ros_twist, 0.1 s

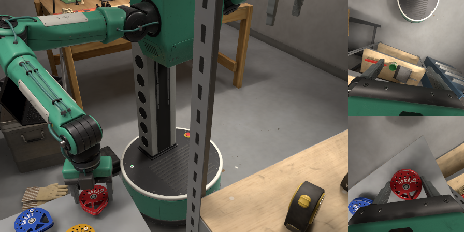R 438 -633 28, -1 -1 -100, 57 82 -1, 75. L 549 -70 413, 0 0 -100, 0 100 0, 110. Camera 979 -821 666, -62 53 -58, 65 76 0

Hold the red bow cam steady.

right_twist: {linear: {x: 0.007, y: 0.025, z: 0.069}, angular: {x: 0.01, y: 0.00, z: 0.26}}
right_gripper: {position: 0.065}
left_twist: {linear: {x: 0.000, y: -0.010, z: -0.049}, angular: {x: -0.17, y: 0.07, z: -0.09}}
left_gripper: {position: 0.070}
